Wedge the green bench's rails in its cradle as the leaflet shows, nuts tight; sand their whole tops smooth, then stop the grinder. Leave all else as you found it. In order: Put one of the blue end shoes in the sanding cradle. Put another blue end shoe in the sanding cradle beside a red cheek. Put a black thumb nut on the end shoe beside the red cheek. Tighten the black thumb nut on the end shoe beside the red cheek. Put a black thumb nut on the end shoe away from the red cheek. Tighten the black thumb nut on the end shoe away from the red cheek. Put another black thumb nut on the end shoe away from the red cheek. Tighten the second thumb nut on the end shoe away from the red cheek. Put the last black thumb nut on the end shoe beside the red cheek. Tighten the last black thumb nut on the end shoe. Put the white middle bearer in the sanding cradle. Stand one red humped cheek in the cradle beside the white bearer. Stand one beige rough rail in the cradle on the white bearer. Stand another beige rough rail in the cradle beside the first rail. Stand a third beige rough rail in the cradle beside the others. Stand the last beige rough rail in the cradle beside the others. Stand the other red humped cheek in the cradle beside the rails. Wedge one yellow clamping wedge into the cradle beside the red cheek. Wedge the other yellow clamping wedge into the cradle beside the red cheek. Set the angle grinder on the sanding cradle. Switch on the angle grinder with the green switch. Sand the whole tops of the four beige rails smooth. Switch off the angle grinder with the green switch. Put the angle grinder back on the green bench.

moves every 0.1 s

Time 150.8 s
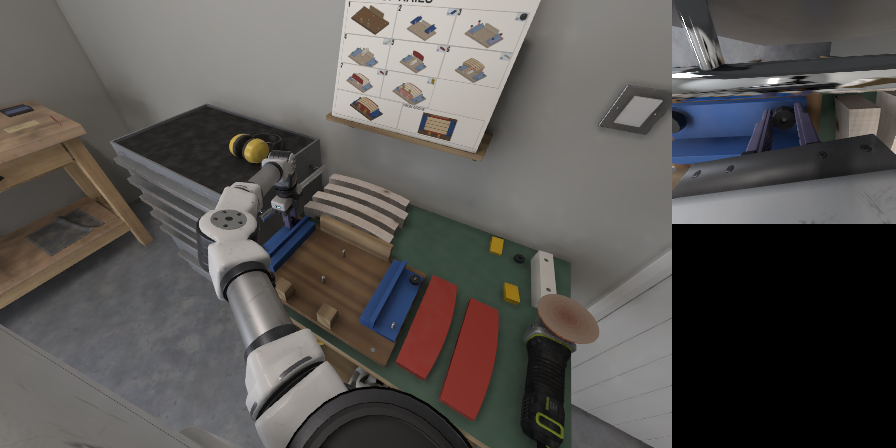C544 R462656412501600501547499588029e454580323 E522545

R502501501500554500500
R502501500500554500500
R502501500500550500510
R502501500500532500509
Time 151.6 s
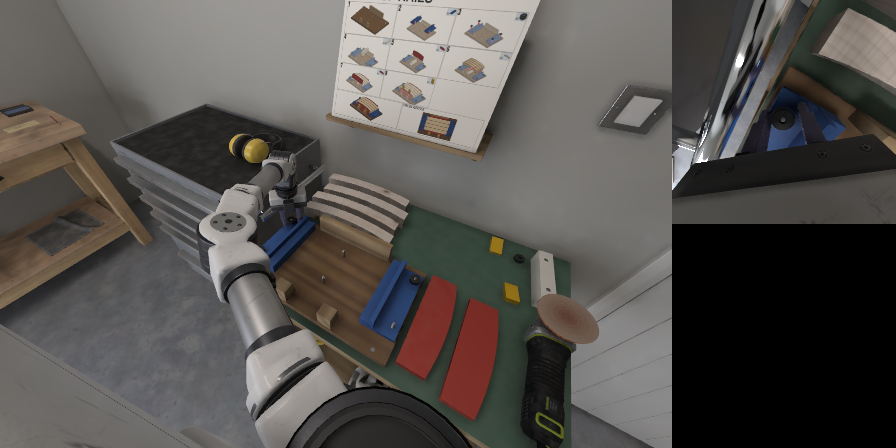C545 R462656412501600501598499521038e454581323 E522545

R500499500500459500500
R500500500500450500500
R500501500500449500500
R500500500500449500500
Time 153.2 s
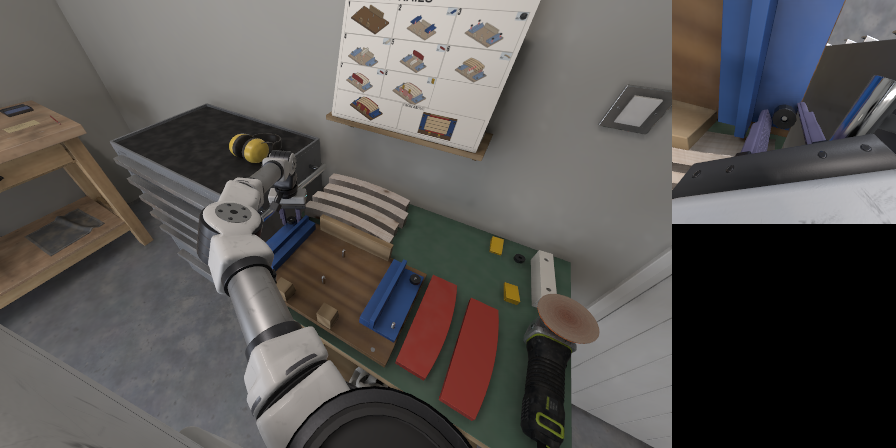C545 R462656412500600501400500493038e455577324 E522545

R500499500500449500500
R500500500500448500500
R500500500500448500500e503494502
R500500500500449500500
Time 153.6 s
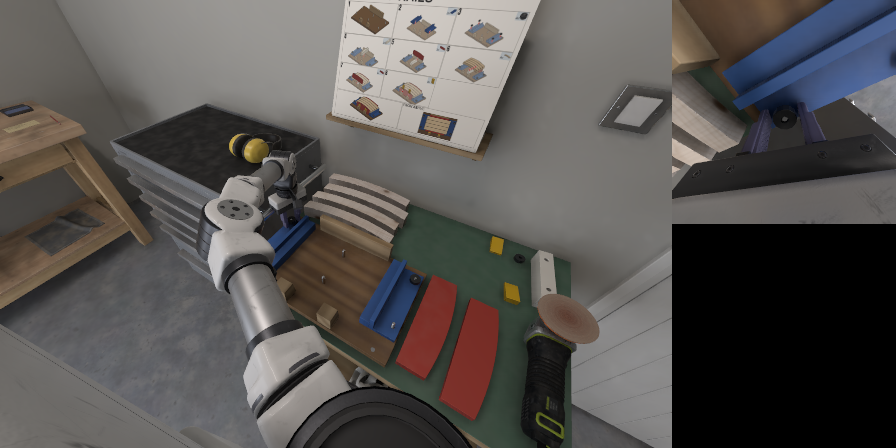C545 R462656412501600500433501426038e456575324 E522545

R500500500500452500500
R500500500500470500500
R500500500500489500500
hold
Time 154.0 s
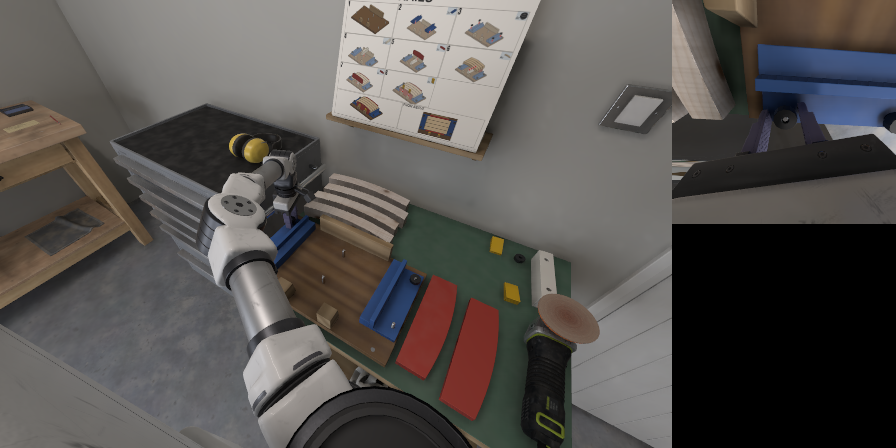C545 R462656412501600501473501404038e457574325 E522545

hold
R500500500500500500480
hold
hold
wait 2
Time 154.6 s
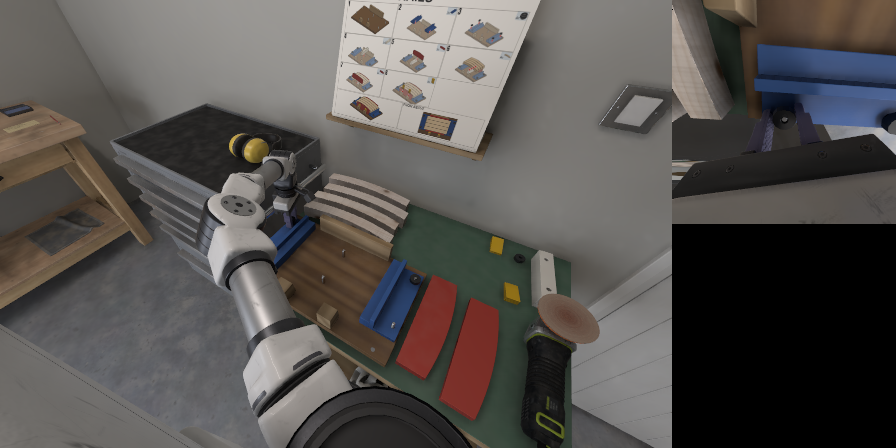C544 R462656412501600500474500404029e457574325 E522545

R500500501
R500500501500504500500
R500500501500522500500
R500500501501541500500
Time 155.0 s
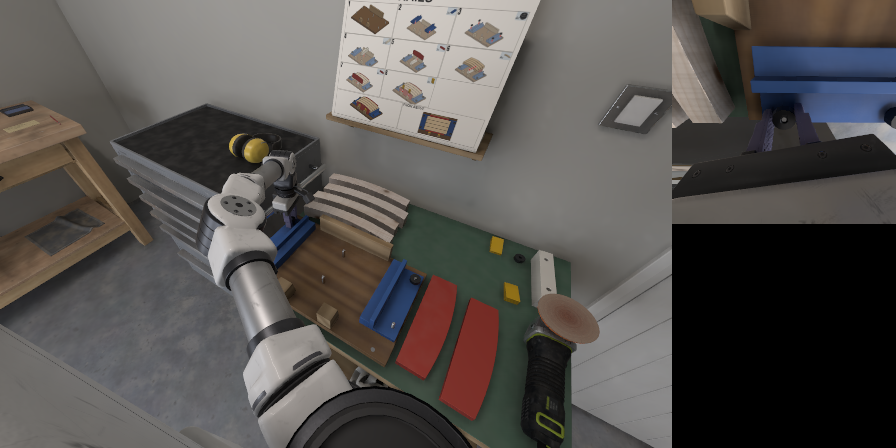C544 R462656412500600500461500408029e457574325 E522545

R500500501501550499500
R500500501500553500500
R500500501500553500500
R501500502500552499500
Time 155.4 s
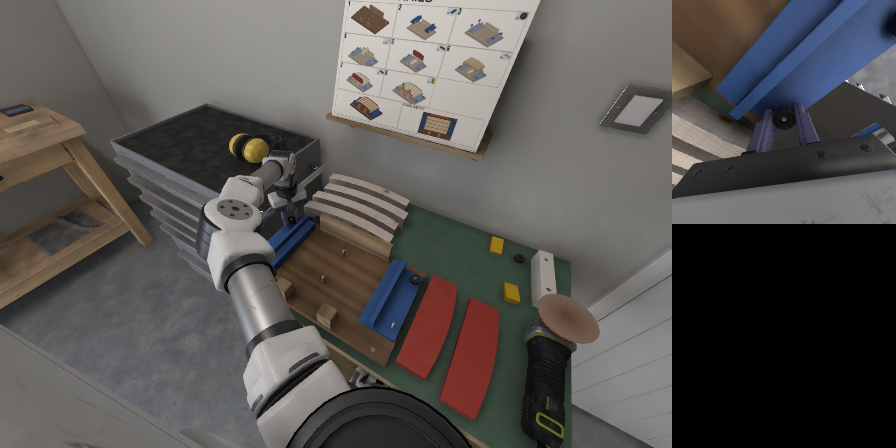C544 R462656412500600500408500461029e456575324 E522545

R501500502500552499500
R501500502501552500500
R501500502501553499500
R501500502501553499500
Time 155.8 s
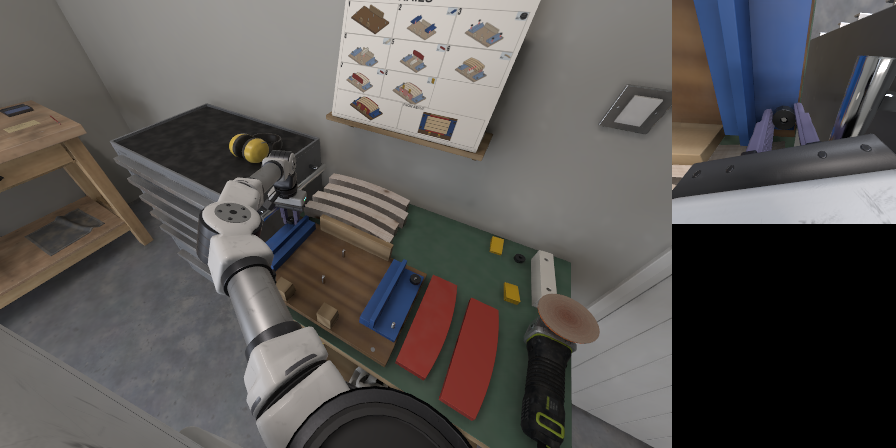C544 R462656412500600500407500536029e455577324 E522545

R501500502501552500500
R501500502500552500500
R501500501500552499500
R502500501500553499500
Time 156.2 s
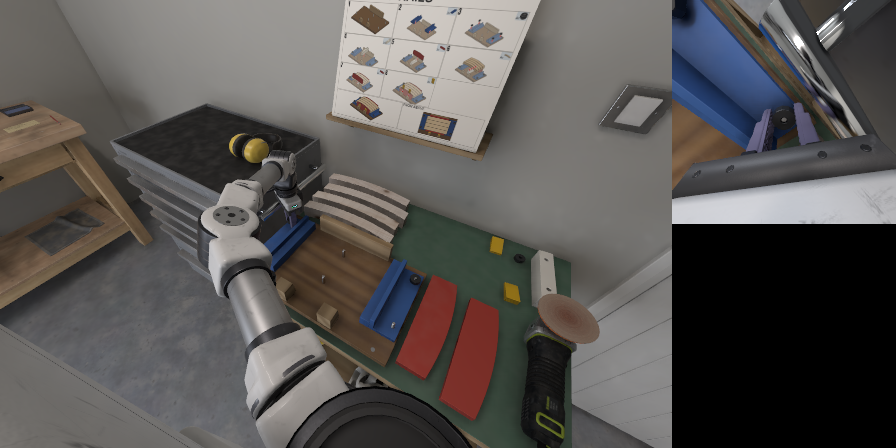C544 R462656412500600500459500591029e455578324 E522545

R502500501500553500500
R502500501500552500500
R502500501500552499500
R501500501500552499500
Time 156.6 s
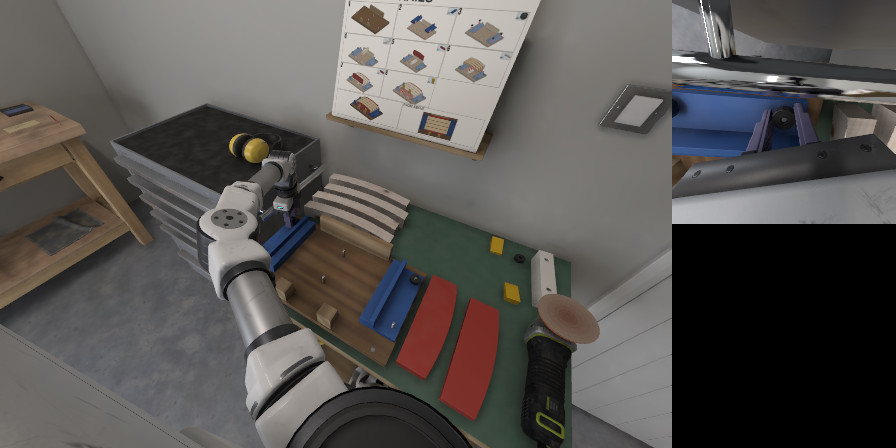C544 R462656412500600500535499594029e454580323 E522545

R502500501500552500500
R502500501500553500500
R502500501500553500500
R501500501500549500510
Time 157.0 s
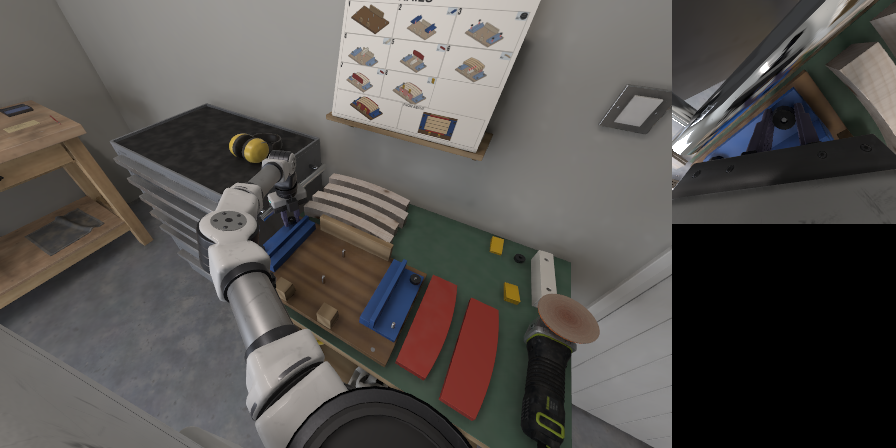C544 R462656412500600500591499542029e454581323 E522545

R501500500500531500509
hold
hold
hold
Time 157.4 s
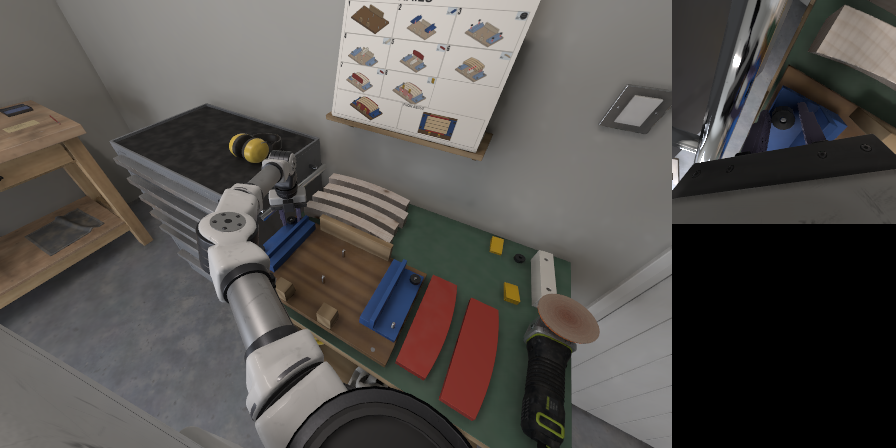C545 R462656412501600501599499516039e454581323 E522545

R500500500500500500500
R500500500500497500500
R500500500500479500500
R500500500500459500500
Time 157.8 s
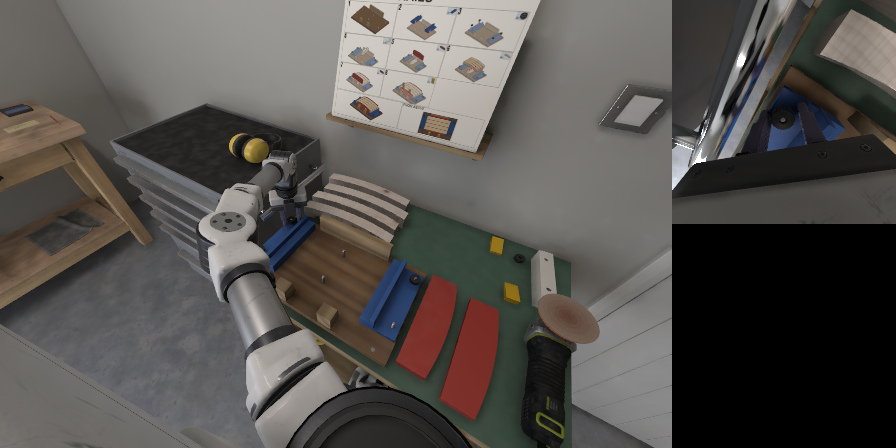C545 R462656412501600500598499522038e454581323 E522545

R500500501500450500500
R500500500500449500500
R500500500500448500500
R500500500500448500500
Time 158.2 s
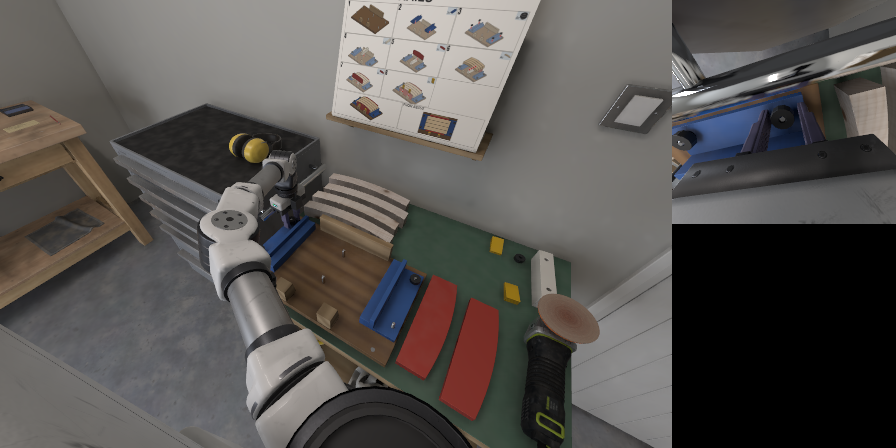C545 R462656412500600500550499587038e455580323 E522545

R500500500500449500500
R500500500500449500500e501494500
R500500500500448500500
R500500500500448500500
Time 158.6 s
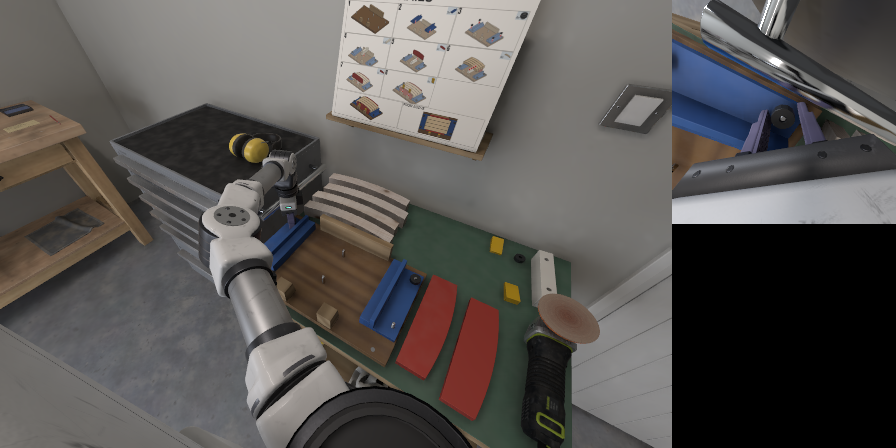C545 R462656412500600500485500599038e455578324 E522545

R500500500501449500500
R500500500500449500500
R500500500500448500500
R500500500500448500500
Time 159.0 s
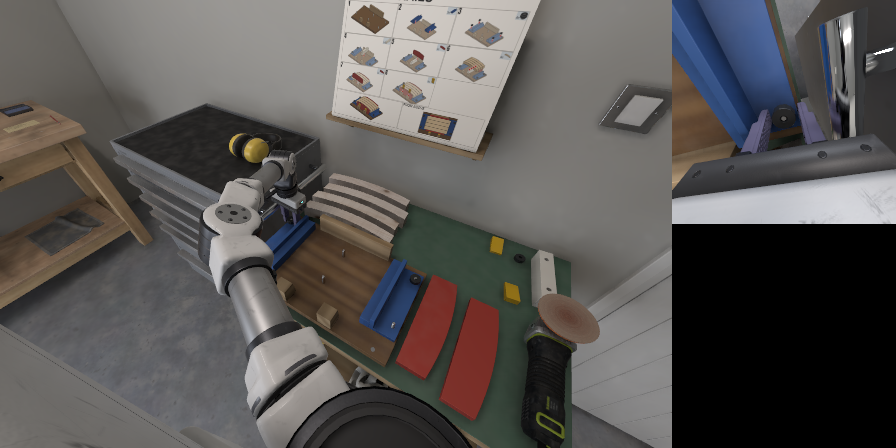C545 R462656412501600500414500552038e456577324 E522545

R500500500500449500500
R500500500500449500500
R500500500500449500500
R500500500500449500500
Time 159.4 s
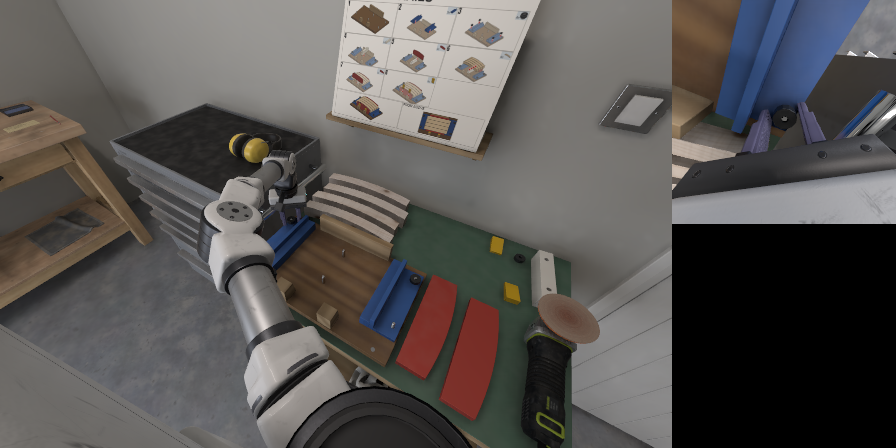C545 R462656412501600500402501478038e456576324 E522545

R500500500500448500500
R500500500500448500500
R500500500500449500500
R500500500500452500500
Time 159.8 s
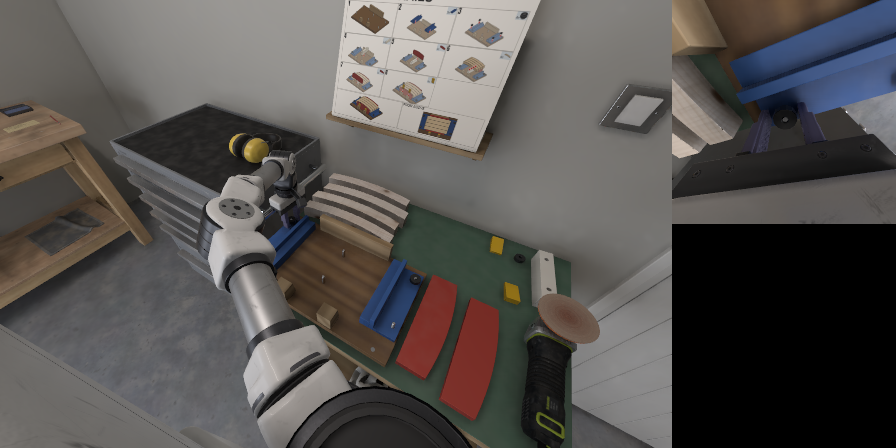C545 R462656412501600500445501416038e456575324 E522545

R500500500500470500500
R500500500500489500500
hold
hold
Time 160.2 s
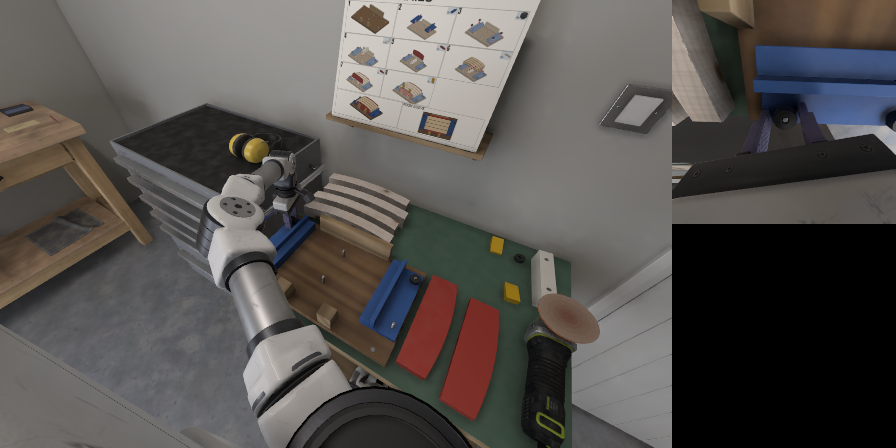C545 R462656412501600501470501405038e457574325 E522545

R500500500500500500480
hold
hold
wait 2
R500500501
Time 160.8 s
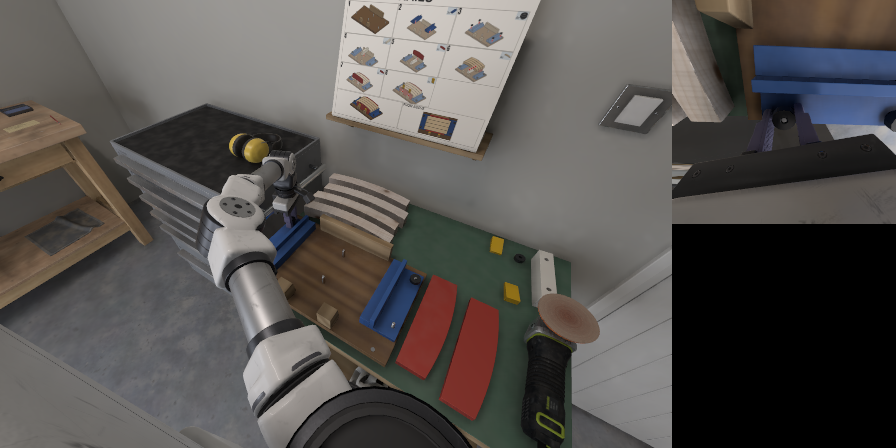C544 R462656412501600500470500405029e457574325 E522545

R500500501500504500500
R500500501500522500500
R500500501501541500500
R500500501501550500500
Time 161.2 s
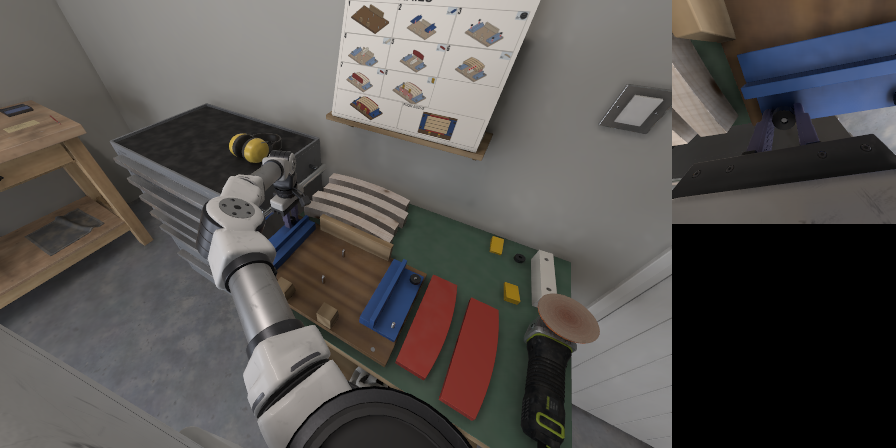C544 R462656412501600500443501418029e456575324 E522545

R500500501500552500500
R501500501500552500500
R501500501501552500500
R501500502501553500500
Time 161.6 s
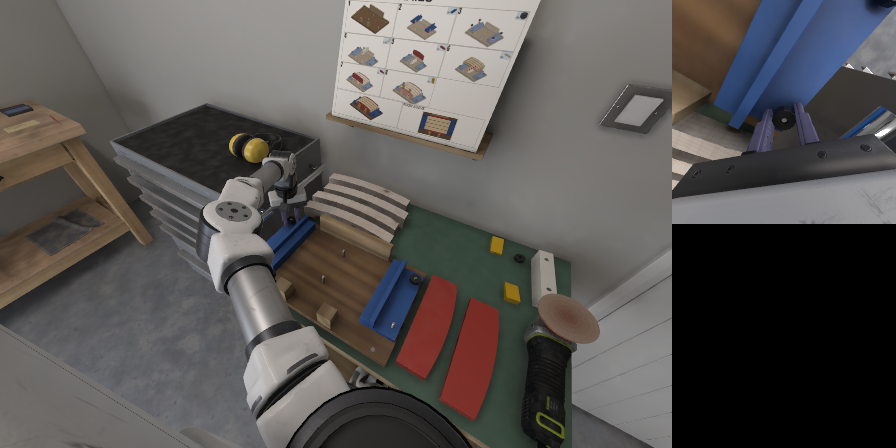C545 R462656412500600500402500481029e455576324 E522545

R501500502500553500500
R501500502500552500500
R501500502500552499500
R501500501500553499500
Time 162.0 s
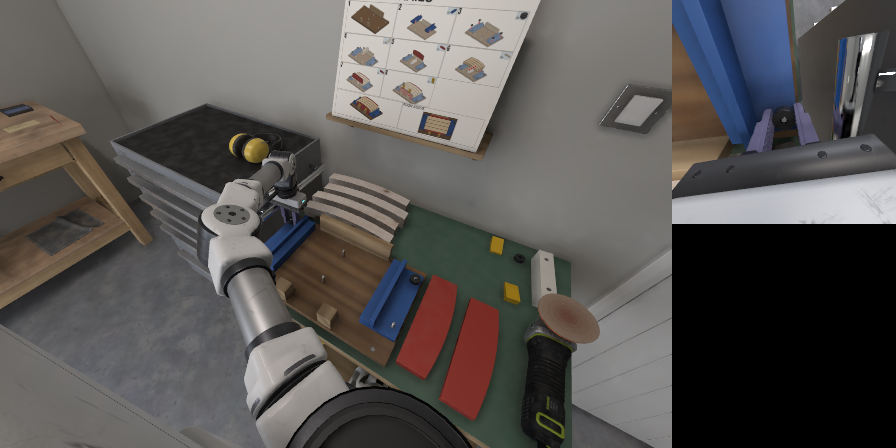C544 R462656412500600500416500555029e455578324 E522545

R501500501500553500500
R501500501500552500500
R501500501500552499500
R501500501500552499500
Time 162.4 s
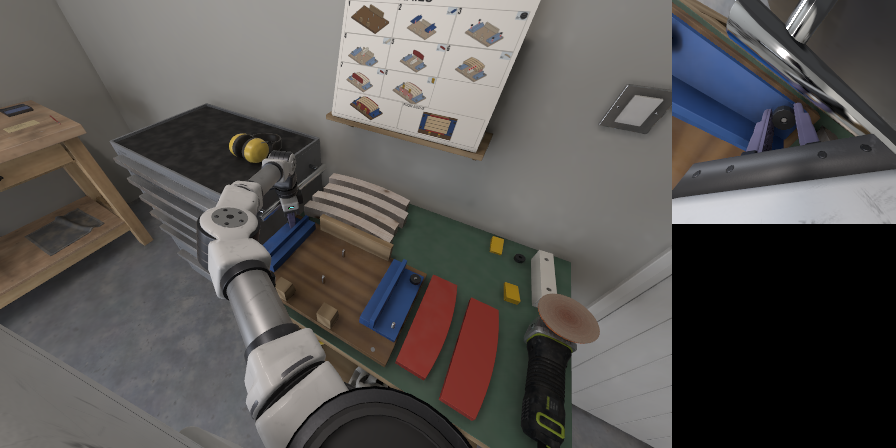C544 R462656412501600501478500598029e454579323 E522545

R501500501500553500500
R501500501500553500500
R501500501500552500500
R501500501500552500500
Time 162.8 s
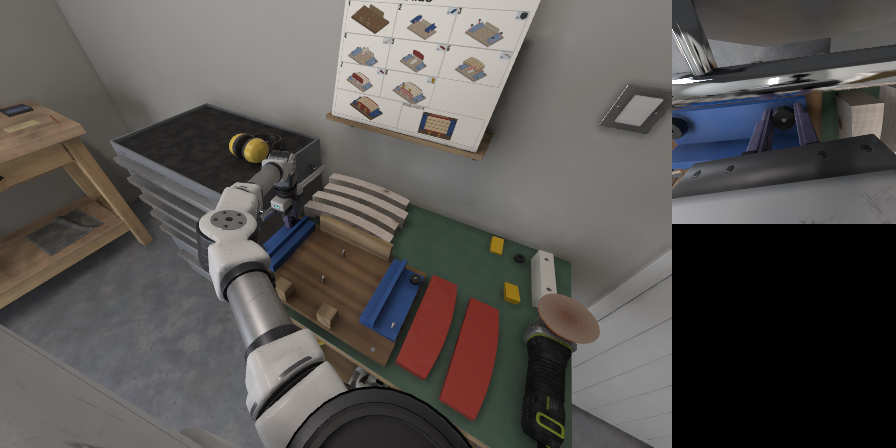C544 R462656412501600501544499590029e454580323 E522545

R501500501500552500500
R501500501500553500500
R501500501500549500510
R501500501500531500500
